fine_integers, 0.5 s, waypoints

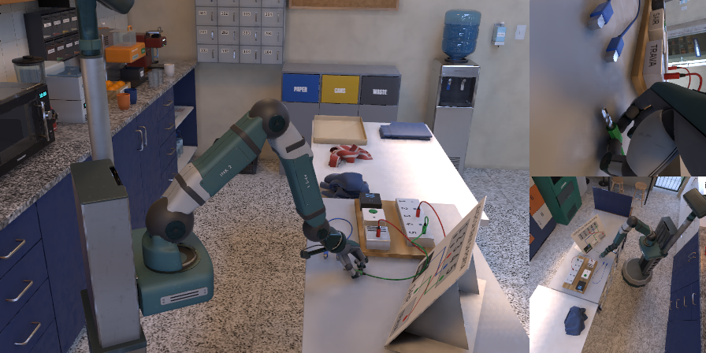R 615 -25 0, 34 -46 -82, 81 59 0, 4, tips 17 32 106, 18 58 108, 7 43 73. Base. Camera -195 -1120 855, 38 84 -38, 91 -40 1
61478,-2512,47,11639,22959,-3658,353,1720,3216,10643,1833,5807,10766,656,4330,7325,0,0,0

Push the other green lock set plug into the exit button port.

61307,-2498,-346,14548,23524,-3089,154,1730,3256,10621,1830,5611,10690,655,4330,7129,-11,0,-1
